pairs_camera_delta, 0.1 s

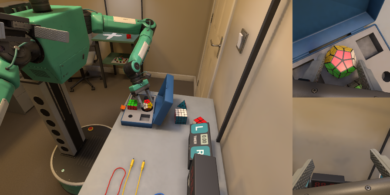R -181 -105 265, 95 23 -20, -26 27 -93, 110. L -1 28 924, 38 90 22, -70 43 -57, 63. Base. Camera 660, -1 -79 -61

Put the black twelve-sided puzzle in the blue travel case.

R: position x=+0 y=+0 z=+0 rotation rx=-0.1 ry=+0.0 rz=+0.0 | L: position x=+1 y=+5 z=+4 rotation rx=+0.0 ry=+0.0 rz=-0.1 grip=-4 | base forward=+0 left=+0 turn_left=+0.0
